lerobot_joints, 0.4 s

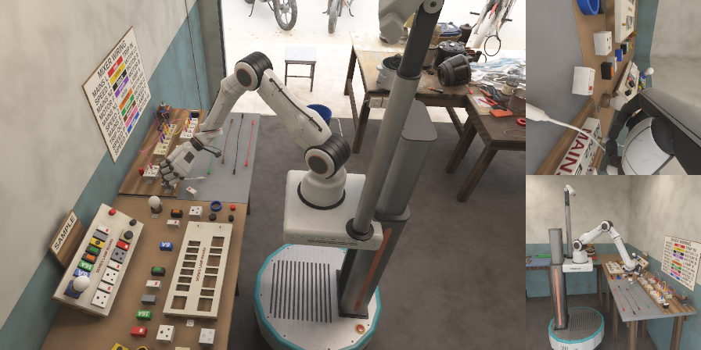R joints 32 50 101 -72 -71 -13, 707 -136 66, 82 3 -58, -2 100 3, 0, tips 27 52 155, 28 76 158, 10 64 89, -15 62 79, -31 60 72. Torso joints 584. Base. Camera 186 869 1132, 7 -70 -71, -100 -9 0
{"j1.pos": 31.6, "j2.pos": 49.9, "j3.pos": 101.1, "j4.pos": -71.9, "j5.pos": -71.1, "j6.pos": -13.2, "grip.pos": 0, "thumb_x.pos": 26.7, "thumb_y.pos": 52.3, "thumb_z.pos": 155.0, "index_x.pos": 28.2, "index_y.pos": 75.9, "index_z.pos": 158.1, "middle_x.pos": 9.6, "middle_y.pos": 63.8, "middle_z.pos": 89.3, "ring_x.pos": -14.8, "ring_y.pos": 61.7, "ring_z.pos": 79.1, "little_x.pos": -31.2, "little_y.pos": 59.8, "little_z.pos": 71.8, "t1.pos": 583.7, "forward.pos": 0.0, "left.pos": 0.0, "turn_left.pos": 0.0}

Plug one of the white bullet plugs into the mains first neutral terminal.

{"j1.pos": 32.4, "j2.pos": 50.6, "j3.pos": 101.7, "j4.pos": -69.9, "j5.pos": -73.3, "j6.pos": -14.6, "grip.pos": 0, "thumb_x.pos": 29.1, "thumb_y.pos": 67.6, "thumb_z.pos": 146.7, "index_x.pos": 29.2, "index_y.pos": 60.8, "index_z.pos": 148.3, "middle_x.pos": 9.6, "middle_y.pos": 63.8, "middle_z.pos": 88.8, "ring_x.pos": -14.7, "ring_y.pos": 61.7, "ring_z.pos": 79.1, "little_x.pos": -30.6, "little_y.pos": 59.3, "little_z.pos": 72.3, "t1.pos": 583.7, "forward.pos": 0.0, "left.pos": 0.0, "turn_left.pos": 0.0}
